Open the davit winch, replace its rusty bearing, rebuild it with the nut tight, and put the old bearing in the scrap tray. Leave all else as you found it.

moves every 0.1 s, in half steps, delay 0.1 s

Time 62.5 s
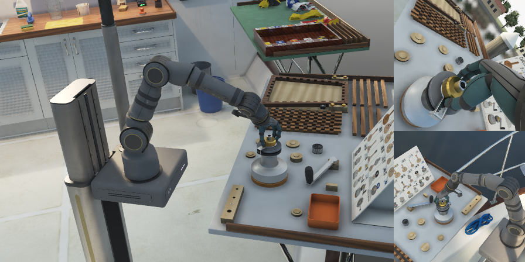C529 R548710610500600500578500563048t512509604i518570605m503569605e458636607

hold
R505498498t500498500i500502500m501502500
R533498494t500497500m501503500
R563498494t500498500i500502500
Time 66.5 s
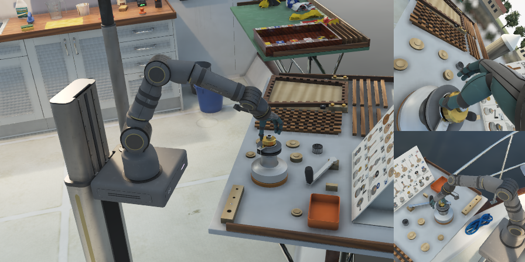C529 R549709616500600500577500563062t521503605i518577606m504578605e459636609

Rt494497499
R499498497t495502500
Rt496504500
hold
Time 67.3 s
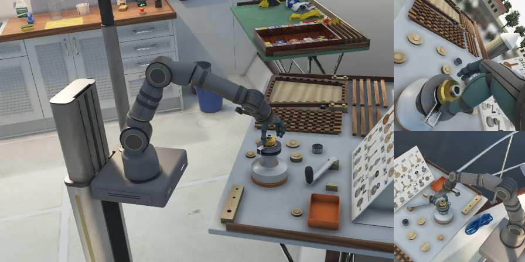C529 R552709611499600500577501563066t514499604i518577606m504578605e461637607

R559500540t498504501
R532498568t500507501
R495498572t502508501
R458498562t506507501
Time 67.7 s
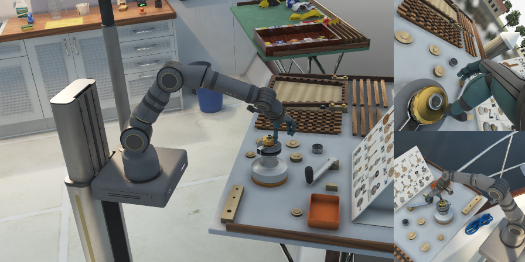C529 R561709614499600500577501563067t507498604i518577606m504578605e469642608

R434498533t510502501
R424498496t510497500
R438498458t507492500
R466498431t503490499
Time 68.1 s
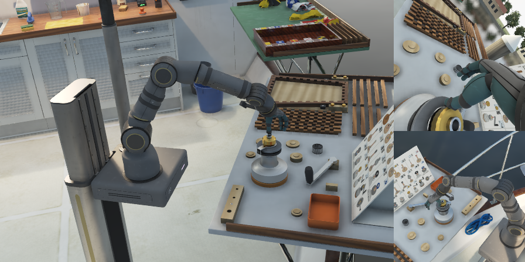C529 R554709622500600500577501564054t514511605i518577606m504578605e462638610

R504500425t499489499e513506490
R540500437t496491499
R563500466t493495499
R572500505t492500500
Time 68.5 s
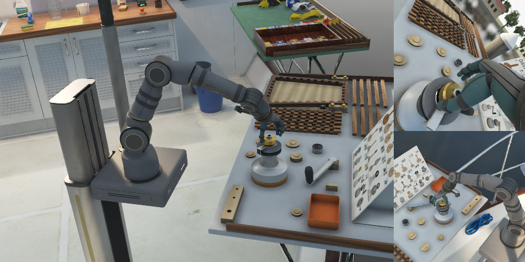C529 R551708612500600500578500563068t520497604i518577606m504578605e461637608

R560500539t493503500
R532500568t497504501
R493500571t501504501
R456500562t505504501
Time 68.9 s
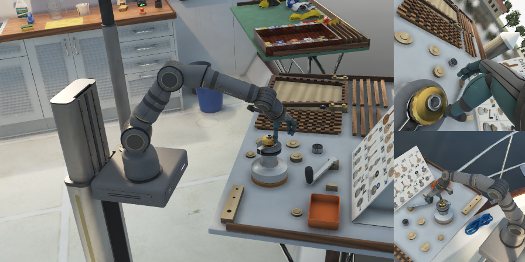C529 R561708614499600500577501563068t507497603i518577606m504578605e469642609

R432500532t509501501
R423500493t511495500
R438500456t507491500
R467500429t502489499
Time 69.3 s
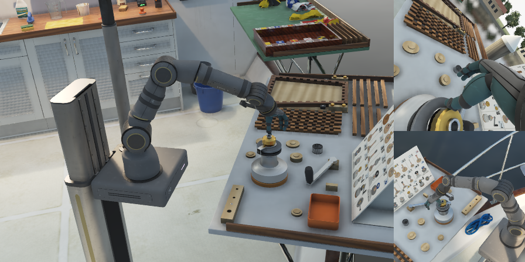C529 R554708622499600500577501564056t514509605i518577606m504578605e462637611

R505500428t499492499
R539500439t497496499
R561500470t496499500
R570500504t496502500
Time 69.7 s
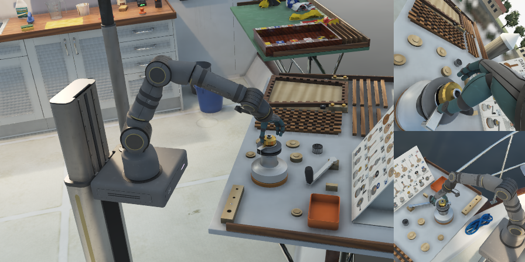C529 R552708611500600500577500563069t517496604i518577606m504578605e461637608

R557500540t497503500
R531500565t499504501
R493500571t502504501
R456498562t505503501
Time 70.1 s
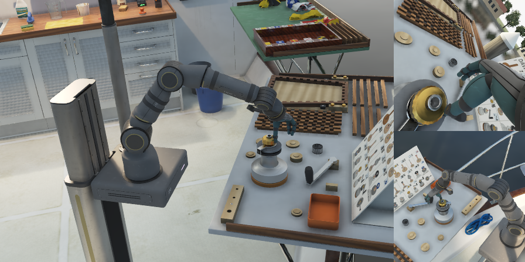C529 R561708614499600500577501563067t508498604i518577606m504578605e469642609

R431500534t509500501
R422500495t510495500
R438500456t506492500
R467500429t502492499
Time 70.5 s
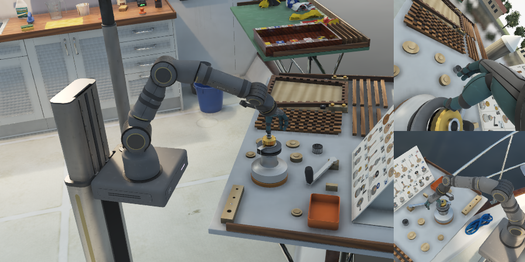C529 R554708622499600500577501564058t515507605i518577606m504578605e462637611

R487500429t498495499i500499500m500499500
R490500443t496498499
R486500466t495501500
Rt497502500
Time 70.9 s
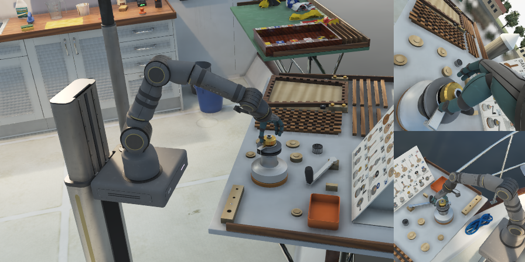C529 R549708612500600500577500563065t516499604i518577606m504577605e459636608

Rt498503500
hold
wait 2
Rt500505500i500498500m500497500
Rt500507500i500496500m500495500
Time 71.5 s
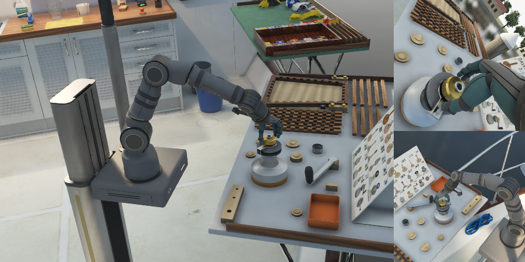C529 R548708610499600500577500563062t513502604i518576606m504577605e458636608

Rt500507500i500496500m500495500
Rt499506500i500496500m500495500
Rt499505500i500496500m500495500
Rt500505500i500496500m500495500
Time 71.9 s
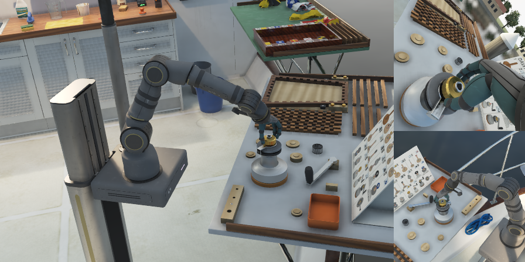C529 R548708610499600500577501563049t513510604i518572605m504571605e458636608

Rt500500501i500495500m500495500
Rt500499500i500495500m500495500
Ri500495500m499500500
Rt500505500i500499500
Rt501510499i500498499m500499499
Rt501513498i500495499m500497499
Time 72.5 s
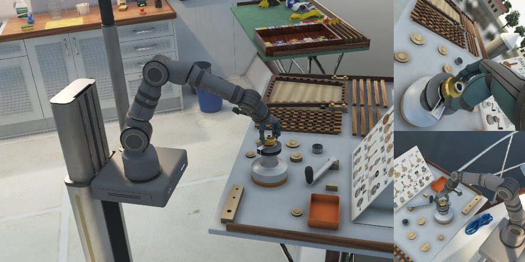C529 R548708610499600500577501563044t512511604i518567606m503567605e458636608

R500496500
R500480500t501511499i500492500m500495500
R502460501
R507444514500504500500
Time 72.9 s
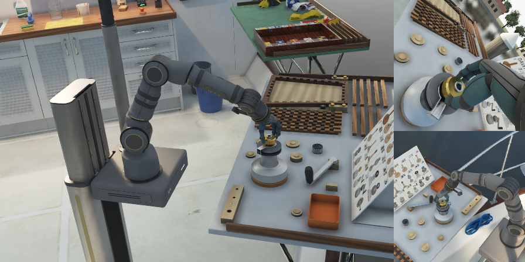C529 R548707610499600500577501563041t513513604i518567605m503566605e458636608

R515440530500510500500i499493499
R527454568500518500500
R543476599500528500500
R550504622500534500500
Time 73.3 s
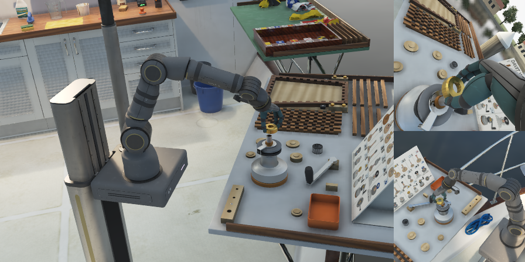C529 R551699616499600500581501558041t513512605i518567606m503566606e456635609

R553528625500538500500e529516554
R549558615501536498500
R540584600501534498500
R531610579501530498500
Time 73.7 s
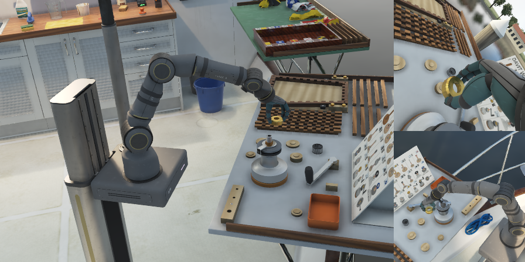C529 R559704636499600500591501541041t513513605i517567605m503566606e460637617

R525624563501526498500
R522634551501524498500
R518636545500524500500
R517626538500522500500
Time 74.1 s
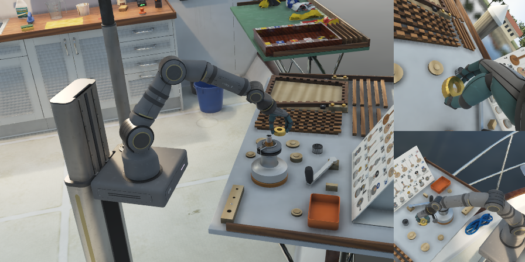C529 R563724647499600500596501527041t513513605i517567605m503566606e468643625

R513612532498520499500
R508592521t499511498i500493499
R503572512
R501544503
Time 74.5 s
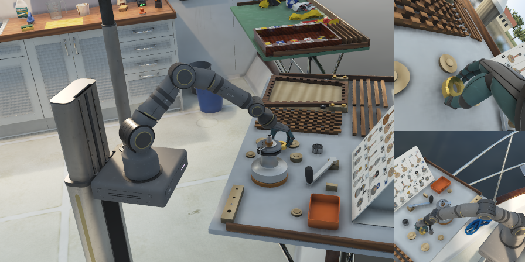C529 R566742653499600500599501517041t513513604i518567605m503566606e474652634

hold
hold
hold
Rt501509499i500495499m500497499
Rt500503500i500498500m500499500
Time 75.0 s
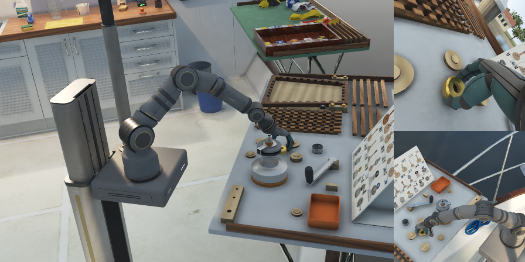C529 R566746653499600499599501516041t512512604i518567605m503566605e476655635

Rt500499500i500501500m500501500
Rt500499500i500501500m500501500
R499500497t500498500i500502500m500502500
Rt500498500i500503500m500503500
Rt500495500i500505500m500506500
Ri500504500
Rt501497500
